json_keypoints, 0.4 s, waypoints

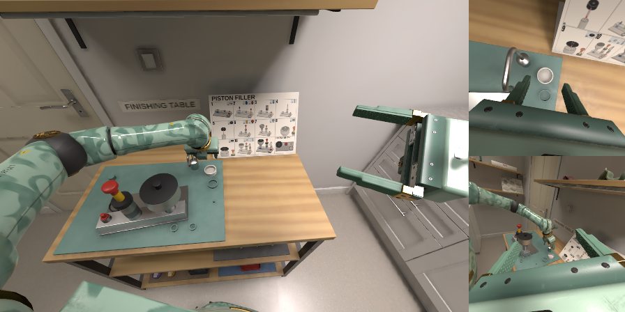R 377 -134 445, 30 95 -7, 89 -25 39, 110. L 573 219 146, 42 9 -90, 22 -97 0, 63. Base. Camera 129 16 627, 69 14 -71, 20 -98 0
{"right": {"points": [341.2, -248.1, 453.8, 319.4, -117.7, 419.8, 434.8, -150.1, 470.0]}, "left": {"points": [523.0, 208.1, 253.9, 582.7, 178.9, 145.7, 564.2, 259.7, 145.5]}, "base": [0.0, 0.0, 0.000]}

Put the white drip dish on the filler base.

{"right": {"points": [341.2, -248.1, 453.7, 319.3, -117.8, 419.8, 434.7, -150.1, 470.0]}, "left": {"points": [534.3, 190.7, 188.5, 604.2, 175.8, 82.2, 563.5, 256.0, 82.2]}}
